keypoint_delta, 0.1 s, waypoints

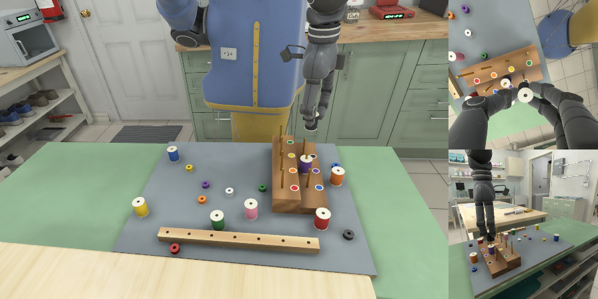R 188 334 552, 1 100 3, 51 -3 86, 16, tips 0 -19 176, 15 20 177, -15 19 177. Camera 509, -5 61 79, 100 9 0

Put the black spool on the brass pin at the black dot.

R500508501510500512495500487t500515494i500486495m500487495
